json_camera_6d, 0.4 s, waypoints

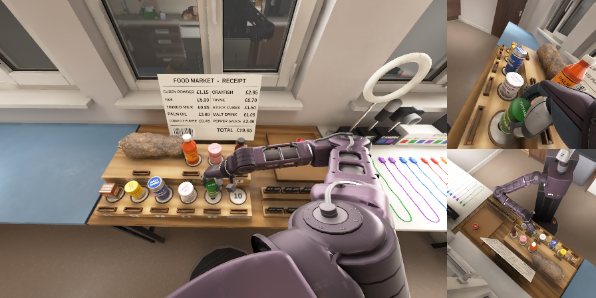R -44 143 564, -9 77 64, -90 -33 28, 36, tips 13 15 104, 20 63 105, 5 63 105, -9 35 47, -18 35 43. Base. Head -28 51. Camera 639, 0 -63 -77
{"arm": {"position": [-0.044, 0.143, 0.564], "rotation": [-0.427, 0.548, -0.719, -0.900, -0.334, 0.280], "gripper": 0.036, "thumb": [0.013, 0.015, 0.104], "index": [0.020, 0.063, 0.105], "middle": [0.005, 0.063, 0.105], "ring": [-0.009, 0.035, 0.047], "little": [-0.018, 0.035, 0.043]}, "base": [0.000, 0.000, 0.000], "head": [-0.486, 0.882]}

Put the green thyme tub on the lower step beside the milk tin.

{"arm": {"position": [-0.043, 0.150, 0.571], "rotation": [-0.427, 0.550, -0.718, -0.900, -0.339, 0.275], "gripper": 0.021, "thumb": [0.014, 0.030, 0.101], "index": [0.019, 0.056, 0.104], "middle": [0.005, 0.055, 0.103], "ring": [-0.009, 0.036, 0.047], "little": [-0.018, 0.035, 0.043]}, "base": [0.000, 0.000, 0.000], "head": [-0.485, 0.882]}
